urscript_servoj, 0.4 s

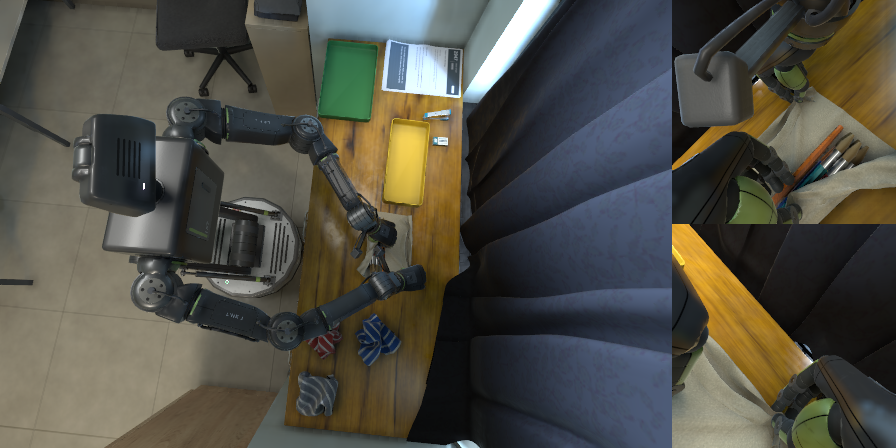R joints 77 18 -95 48 -111 33 -155, 709 -113 776, 11 4 -99, 94 31 12, 0, tips 16 44 122, 21 57 125, 4 53 124, -13 51 122, -28 54 109. L joints 69 10 -78 69 46 -68 50, 594 -14 793, -12 0 -99, -97 20 12, 19, tips 15 -30 124, 21 -64 125, 4 -64 125, -13 -64 121, -28 -66 109. Torso joints 354. Base. Camera 467 -190 1922, -2 20 -98, 100 8 0
servoj([1.3356, 0.3100, -1.6590, 0.8440, -1.9418, 0.5736, -2.7103]) # right
rq_move(255) # right
set_thumb([0.016, 0.044, 0.122]) # right
set_index([0.021, 0.057, 0.125]) # right
set_middle([0.004, 0.053, 0.124]) # right
set_ring([-0.013, 0.051, 0.122]) # right
set_little([-0.028, 0.054, 0.109]) # right
servoj([1.2125, 0.1765, -1.3529, 1.2002, 0.8094, -1.1926, 0.8642]) # left
rq_move(204) # left
set_thumb([0.015, -0.030, 0.124]) # left
set_index([0.021, -0.064, 0.125]) # left
set_middle([0.004, -0.064, 0.125]) # left
set_ring([-0.013, -0.064, 0.121]) # left
set_little([-0.028, -0.066, 0.109]) # left
set_torso([0.354])
set_base([0.000, 0.000, 0.0000])

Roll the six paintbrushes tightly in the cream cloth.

set_thumb([0.017, 0.058, 0.116]) # right
set_index([0.020, 0.046, 0.121]) # right
set_middle([0.004, 0.051, 0.122]) # right
set_ring([-0.013, 0.052, 0.122]) # right
set_little([-0.027, 0.054, 0.109]) # right
servoj([1.2226, 0.1600, -1.3427, 1.1687, 0.8571, -1.2312, 0.8342]) # left
rq_move(174) # left
set_thumb([0.015, -0.024, 0.124]) # left
set_index([0.021, -0.070, 0.125]) # left
set_middle([0.004, -0.070, 0.125]) # left
set_ring([-0.013, -0.070, 0.121]) # left
set_little([-0.028, -0.072, 0.109]) # left
set_base([0.000, 0.000, 0.0001])
